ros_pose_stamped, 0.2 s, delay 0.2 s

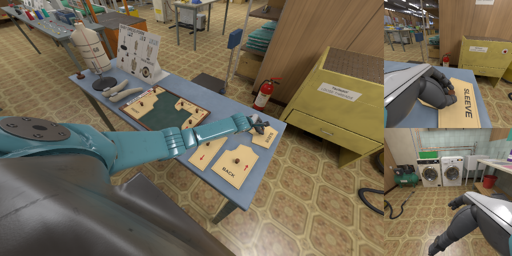R 294 -311 89, 64 -18 -75, -33 -94 -6, 96, tips 15 -12 123, 21 106 124, 4 106 125. L 676 40 27, 30 -62 -73, -90 -44 0, 11, tips 15 -32 124, 22 -59 125, 4 -57 125. Base. Head 38 50. Camera 126 47 565, 50 39 -77, 61 -79 0
right_pose: {position: {x: 0.2936, y: -0.3114, z: 0.0887}, orientation: {x: 0.920, y: -0.168, z: 0.353, w: 0.033}}
right_gripper: {position: 0.0960}
right_thumb: {thumb_x: 0.0150, thumb_y: -0.0120, thumb_z: 0.1231}
right_index: {index_x: 0.0212, index_y: 0.1056, index_z: 0.1243}
right_middle: {middle_x: 0.0040, middle_y: 0.1063, middle_z: 0.1253}
left_pose: {position: {x: 0.6756, y: 0.0398, z: 0.0268}, orientation: {x: 0.789, y: -0.491, z: 0.313, w: 0.196}}
left_gripper: {position: 0.0112}
left_thumb: {thumb_x: 0.0151, thumb_y: -0.0321, thumb_z: 0.1242}
left_index: {index_x: 0.0216, index_y: -0.0593, index_z: 0.1254}
left_middle: {middle_x: 0.0043, middle_y: -0.0574, middle_z: 0.1253}
base: {forward: 0.0000, left: 0.0000, turn_left: 0.000}
head: {pan: 0.657, tilt: 0.880}

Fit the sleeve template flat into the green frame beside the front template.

right_pose: {position: {x: 0.2938, y: -0.3113, z: 0.0887}, orientation: {x: 0.920, y: -0.168, z: 0.353, w: 0.033}}
left_pose: {position: {x: 0.6755, y: 0.0396, z: 0.0456}, orientation: {x: 0.789, y: -0.491, z: 0.313, w: 0.196}}
left_gripper: {position: 0.0000}
left_thumb: {thumb_x: 0.0152, thumb_y: -0.0361, thumb_z: 0.1232}
left_index: {index_x: 0.0206, index_y: -0.0563, index_z: 0.1244}
left_middle: {middle_x: 0.0043, middle_y: -0.0569, middle_z: 0.1248}
